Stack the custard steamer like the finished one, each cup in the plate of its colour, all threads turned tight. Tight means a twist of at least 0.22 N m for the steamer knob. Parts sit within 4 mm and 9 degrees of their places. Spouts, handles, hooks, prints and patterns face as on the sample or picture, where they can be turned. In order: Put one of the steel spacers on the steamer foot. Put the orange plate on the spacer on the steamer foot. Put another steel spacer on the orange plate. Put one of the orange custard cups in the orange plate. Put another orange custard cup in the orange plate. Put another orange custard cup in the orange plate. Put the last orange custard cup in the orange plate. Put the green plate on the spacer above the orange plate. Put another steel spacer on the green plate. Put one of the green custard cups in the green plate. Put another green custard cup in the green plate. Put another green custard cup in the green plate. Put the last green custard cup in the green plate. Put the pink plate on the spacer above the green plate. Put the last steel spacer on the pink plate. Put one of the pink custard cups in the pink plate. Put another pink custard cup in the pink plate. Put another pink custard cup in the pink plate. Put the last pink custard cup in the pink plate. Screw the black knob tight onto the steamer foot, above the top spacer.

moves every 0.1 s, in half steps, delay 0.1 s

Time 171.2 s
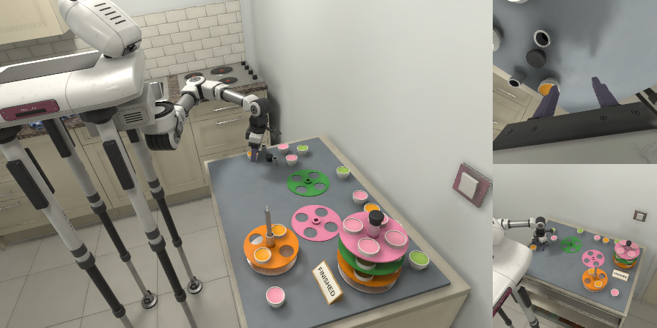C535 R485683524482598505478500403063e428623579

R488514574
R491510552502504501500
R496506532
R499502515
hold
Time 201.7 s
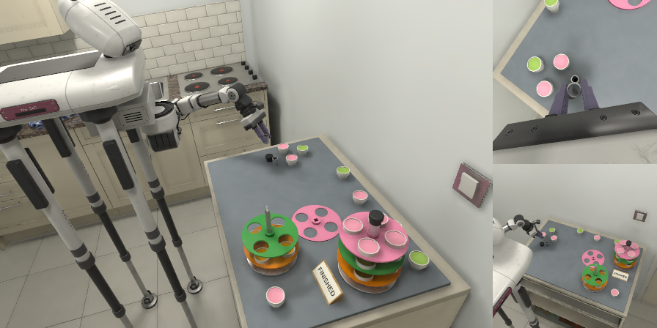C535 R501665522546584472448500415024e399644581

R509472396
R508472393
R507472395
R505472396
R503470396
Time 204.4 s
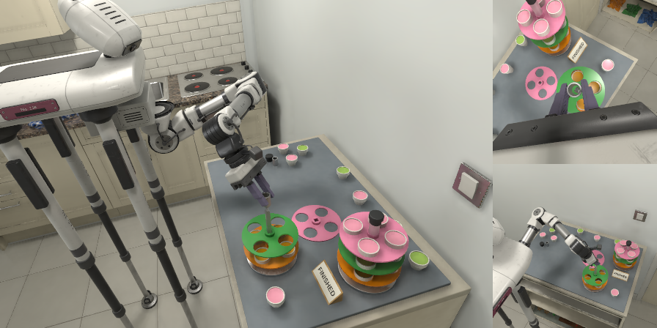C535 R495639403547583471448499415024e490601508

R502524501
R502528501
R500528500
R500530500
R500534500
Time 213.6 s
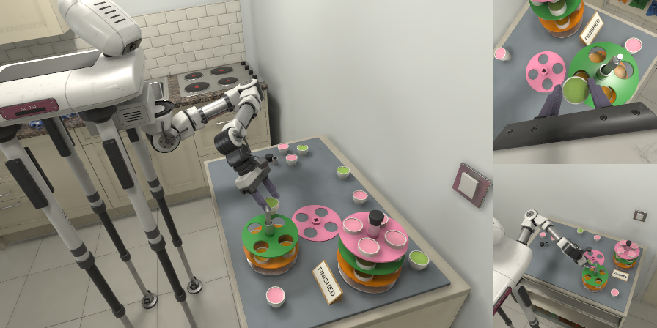C535 R496659419547583471448500415049e488613525

R454512460
R471510472
R488506486
R497500495
hold
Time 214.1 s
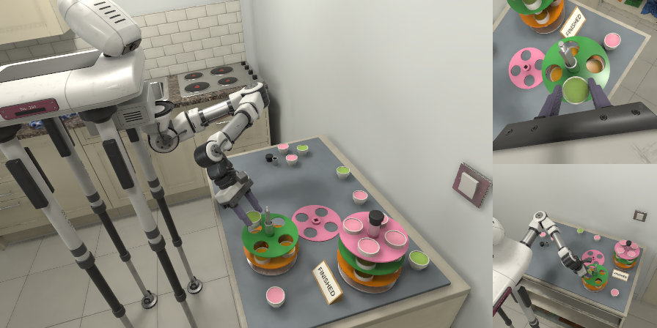C535 R485662410547583471448500415049e492612511

hold
R503516499
R503534499
R500536500
R500526500
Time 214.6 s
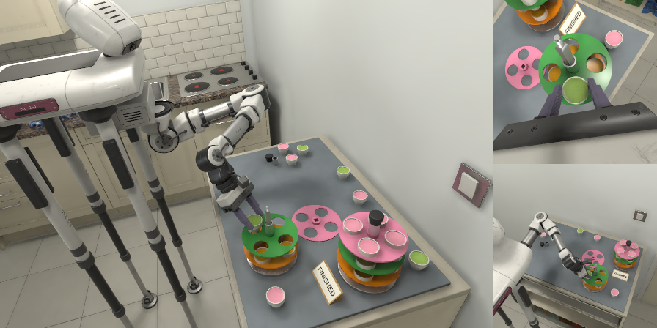C535 R485667410547583471448500415049e493614511

R500518500
R500514500500500500514
hold
hold
hold
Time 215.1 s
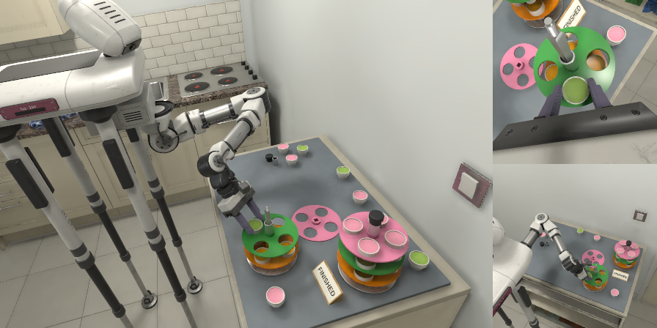C535 R485670410547583471448500415049e493616510

hold
hold
hold
hold
R499488502
R499472504
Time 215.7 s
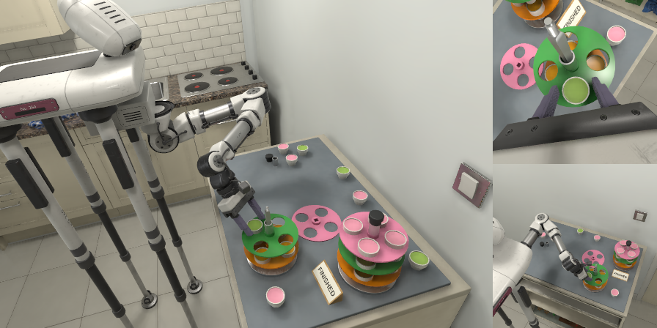C535 R485670410547583471448500415063e493615511

R501452511
R504436520
R508434534
R513440551
R522456568
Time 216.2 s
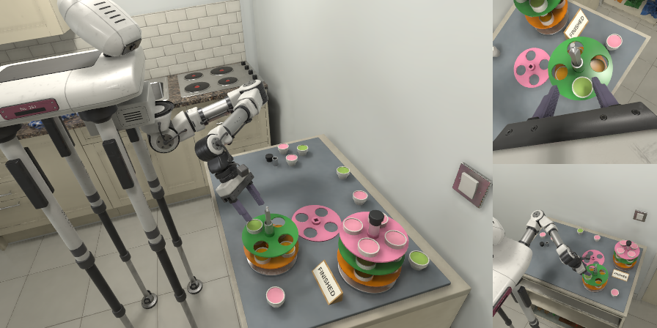C535 R486655416547583471448500415063e489609521

R530472583
R535490593
R536504596501500503500
R536512596504500506500
R538520597508498509500
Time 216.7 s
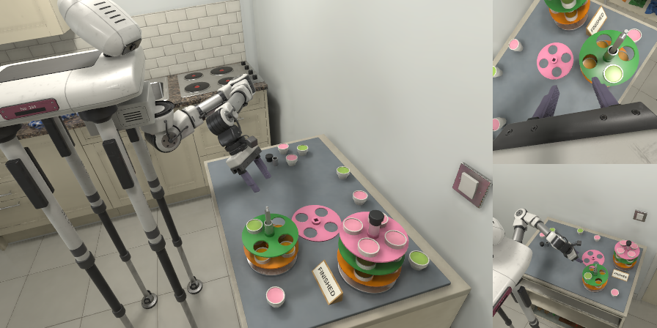C535 R495651440546584472448500415063e475616549

R538524595510498514500e444542568
R537528594512500521500e448534555
R539530593513500523500e455520542
R539530593515500524500e465514531
R540530591515500524500
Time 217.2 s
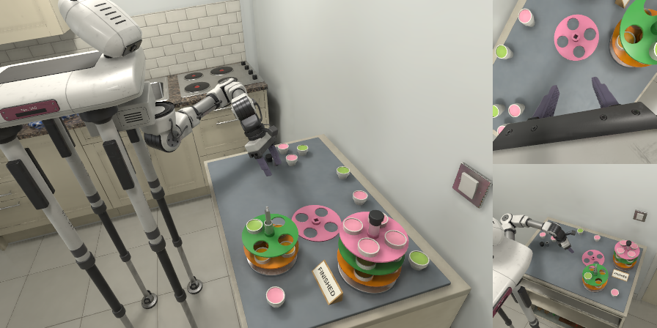C535 R506658466531593481448500415063e461624563

R542532591515500524500
R542532591515500524500
R542530591515498524500
R542530591517498525500
R542530590518500523500
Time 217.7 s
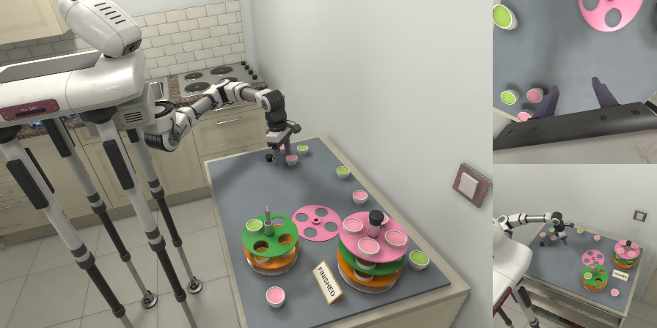C535 R517666491508600495448500415063e458624565

R543532588516500522500
R542532590514500521500e515476486
R542532591513500519500e513474487
R542530590510500514500
R542532590508500509500
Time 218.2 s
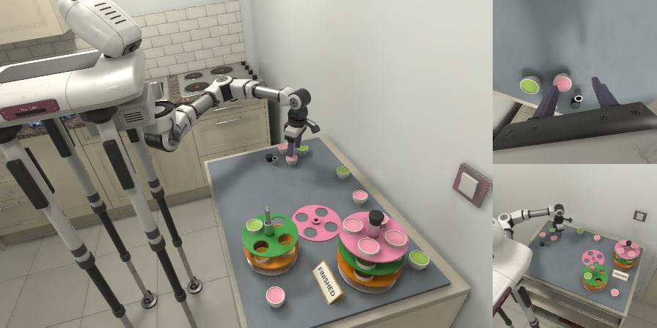C535 R527674513489599507448500415063e460620563

R540534589505500504500
R536532583502500501500
R531528571
R522522554
R512516533
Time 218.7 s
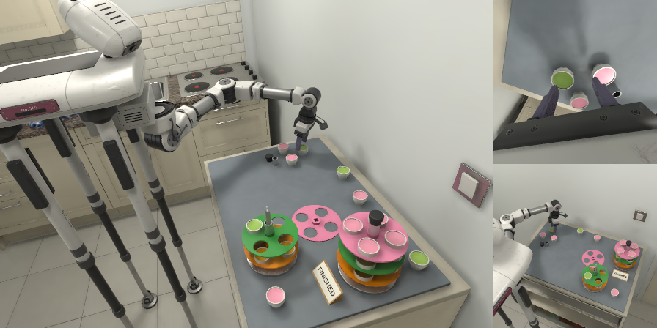C535 R538683536484598509448500415063e462624562

R505508516
R503502505
hold
hold
R500512500
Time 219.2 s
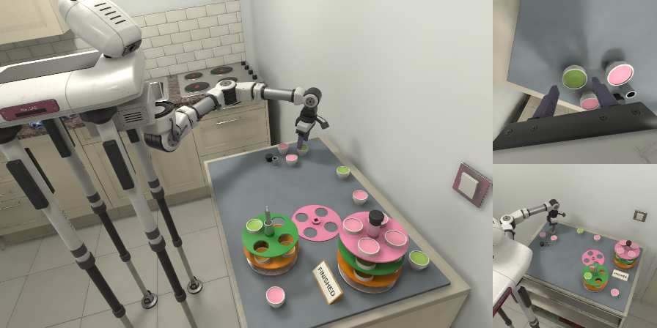C535 R540685541485598510448500415063e462625562

R500522500
R500524500
R501518498500500500460
R501514498500500500460
R500510500500500500460
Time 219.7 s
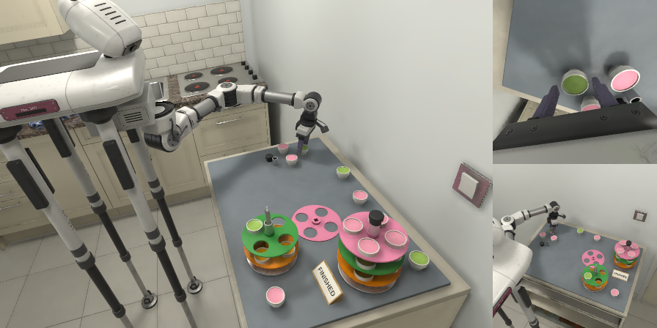C535 R540690541484598510448500415063e462627562

hold
R500502500500500500460
R500502500500500500490
R500502500500500500490
R500502500500500500490
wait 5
R500488500
R499472497
R497448491
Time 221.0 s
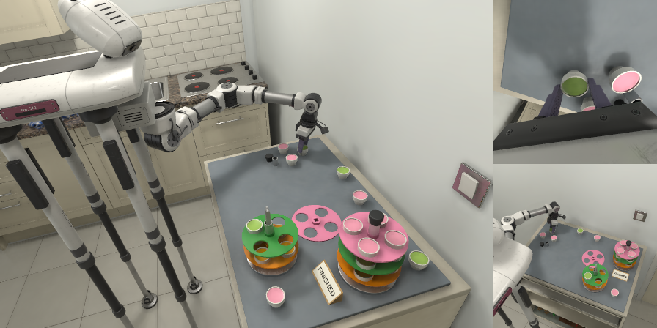C535 R540690541484598510448500415049e462627562

R494432479
R490428461
R485432443e506456489
R482444427500498500500e508446484
R478456413500496500500e510458482
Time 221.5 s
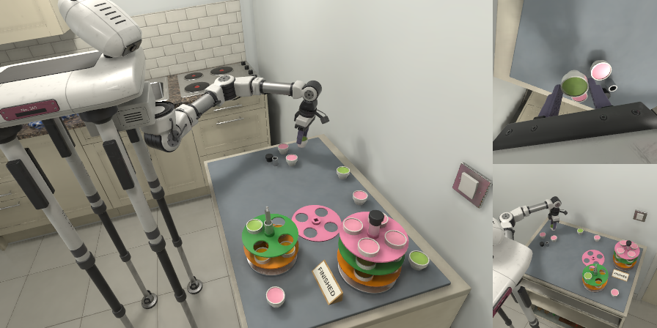C535 R537671530485598510448501415049e463614560

R475468403499494502500e518474478
R476478400499494502500
R476486400500494500500
R474490399500494500500
R475492397498494499500
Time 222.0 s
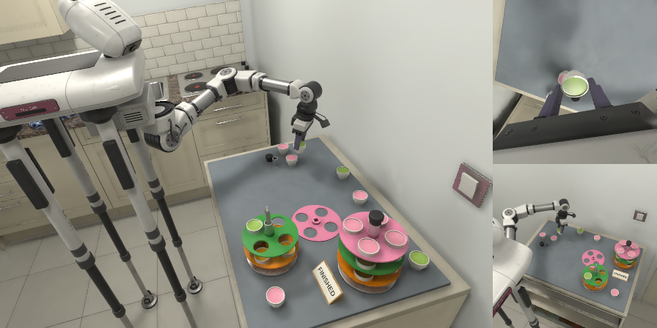C535 R530665504484598510453501412049e469609553

R477494398498494499500
R477494398499492502500
R477492398499492502500
R477492398500494500500
R479492398500494500500
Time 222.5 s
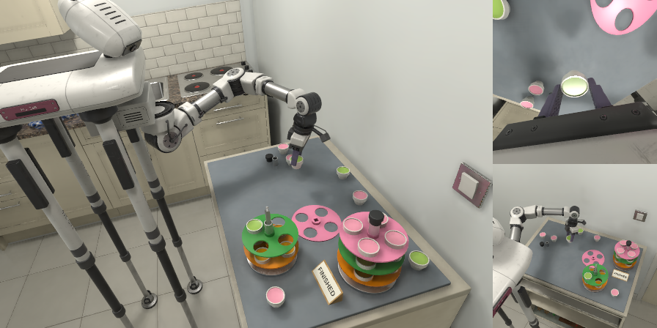C535 R524663478483598508458500409049e476608544

R479490398498494499500
R479490398498492499500
R477490398500492500500
R479490398500494500500
R479490398500494500500
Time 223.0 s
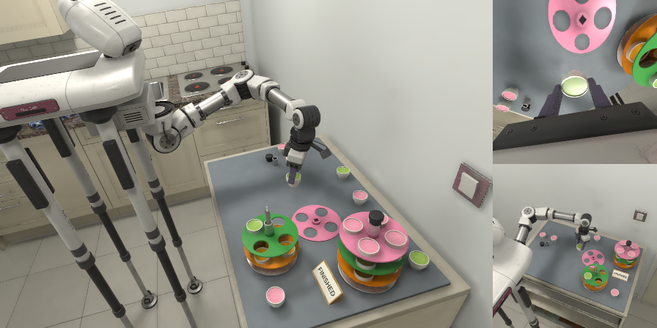C535 R517661450483598507464500407049e485605527

R479492398498494499500
R477494398498494499500
R477494398500494500500
R477498398500494500500
R476504400
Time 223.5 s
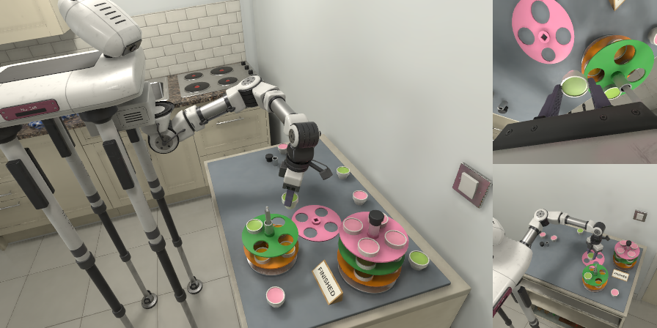C535 R511658422482598506469500405049e491604504

R477508408498498499500
R479510422
R485510443
R491508463
R495504482
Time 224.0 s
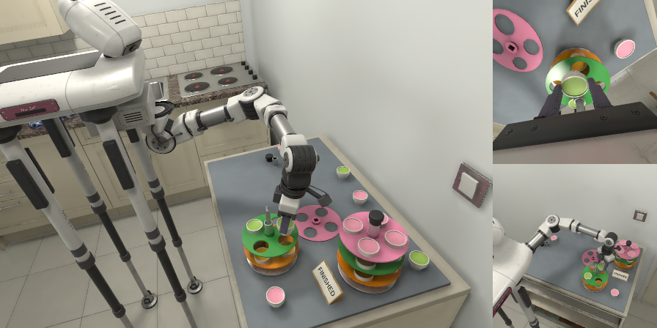C535 R505661398482598505471499404049e493606483

hold
hold
hold
R500514500
R500528500
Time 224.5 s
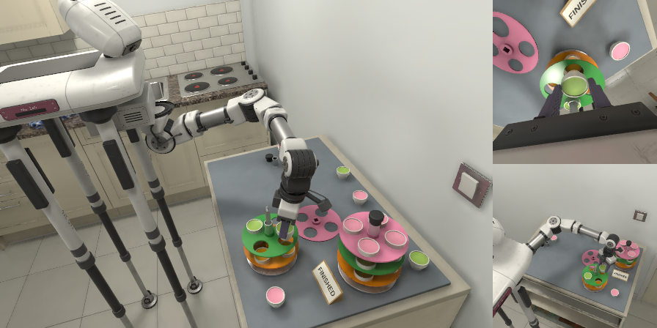C535 R504662397482598504471499404049e493607482

R502532501
R502530501
R500524500
R497516501
R499512502
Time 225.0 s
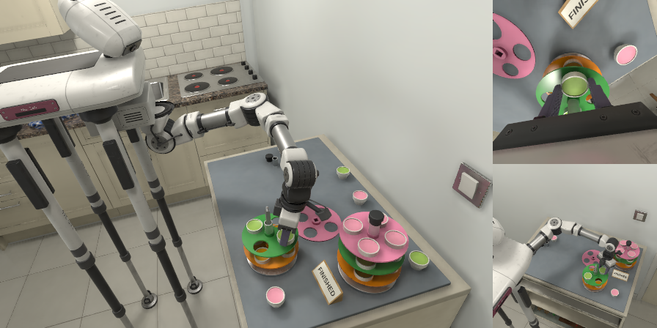C535 R504669397482598505471499404049e494610483

R500510500500500500514
hold
hold
hold
hold
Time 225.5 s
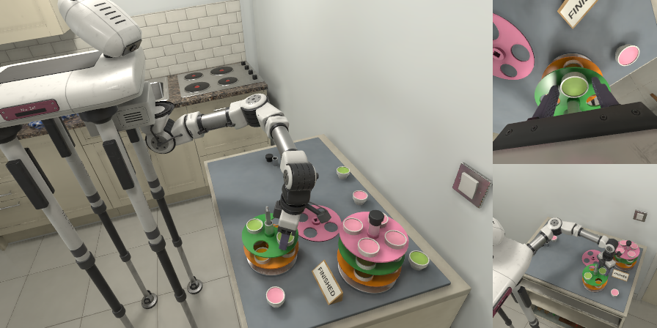C535 R504671397482598505471499404063e494611483

hold
R503486499
R506470500
R514454509
R523446520
R538452538
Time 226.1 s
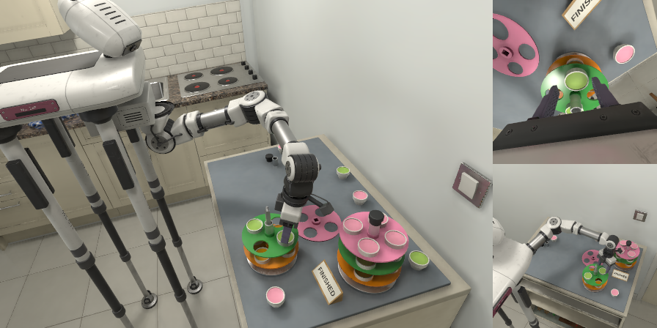C535 R506663398482598504471499404063e493608483

R552464555
R562482569
R569496577
R569508584501500498500
R567516585500500494500
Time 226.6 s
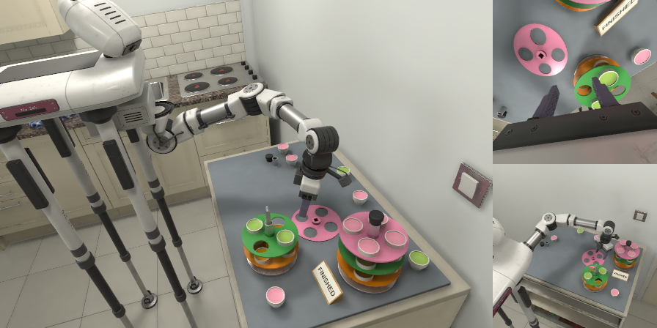C535 R522657415482598504471499404063e493605493

R565520584497500491500
R565522584497500491500
R562526586497500489500
R560528587497500489500
R559528589497500489500
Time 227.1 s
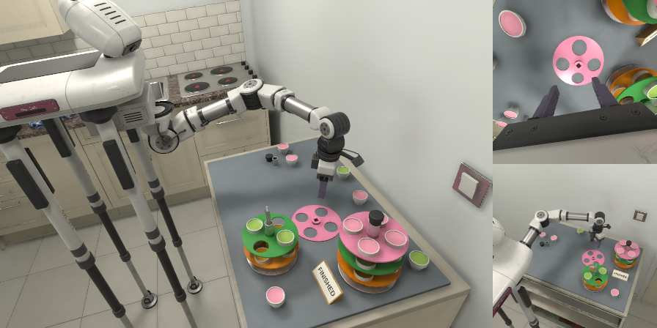C535 R542664441492600501471499404063e491608512

R557530588499498491500
R555530588499498491500
R555532588497500491500
R553534589498500493500
R552536591499500496500
